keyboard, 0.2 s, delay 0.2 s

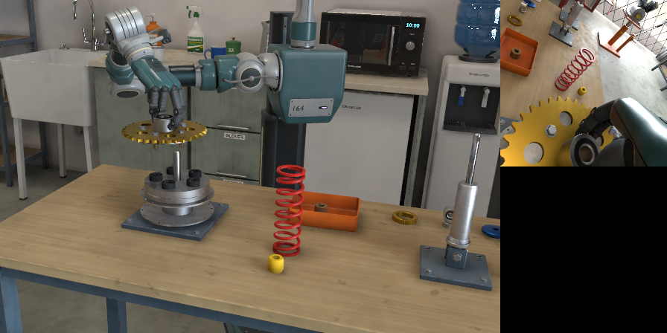R -175 305 1154, 0 100 -1, 79 0 -61, 38, tips 14 18 124, 23 71 125, 5 72 125, -10 43 56, -22 42 51. Camera 539, 1 33 94, 100 -3 0

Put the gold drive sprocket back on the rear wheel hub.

> d2 f7 w1 x15
